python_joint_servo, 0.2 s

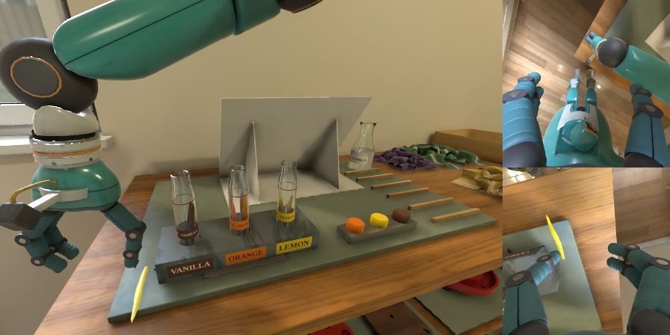R joints 98 41 -100 90 96 -59 17, 485 -70 71, 4 7 -100, 64 76 8, 68, tips 0 -47 146, 12 38 139, -12 38 139. L joints 121 32 -67 71 -69 107 -19, 439 -22 428, 1 0 -100, 0 -100 0, 126, tips 0 75 145, 12 -74 147, -12 -74 147. Torso joints 480. Base. Head -46 21. Camera 173 -67 294, 65 -67 -36, -72 -70 0
right.servo_j([1.712, 0.710, -1.752, 1.569, 1.668, -1.030, 0.303])
right.gripper.move(0.068)
right.move_thumb(0.000, -0.047, 0.146)
right.move_index(0.012, 0.038, 0.139)
right.move_middle(-0.012, 0.038, 0.139)
left.servo_j([2.119, 0.558, -1.170, 1.246, -1.205, 1.871, -0.331])
left.gripper.move(0.126)
left.move_thumb(0.000, 0.075, 0.145)
left.move_index(0.012, -0.074, 0.147)
left.move_middle(-0.012, -0.074, 0.147)
torso.move(0.480)
base.move(0.000, 0.000, 0.000)
head.move(-0.799, 0.368)

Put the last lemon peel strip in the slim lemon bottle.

right.servo_j([1.721, 0.722, -1.750, 1.592, 1.673, -1.042, 0.315])
right.gripper.move(0.051)
right.move_thumb(0.000, -0.040, 0.138)
right.move_index(0.012, 0.026, 0.131)
right.move_middle(-0.012, 0.026, 0.131)
head.move(-0.797, 0.366)
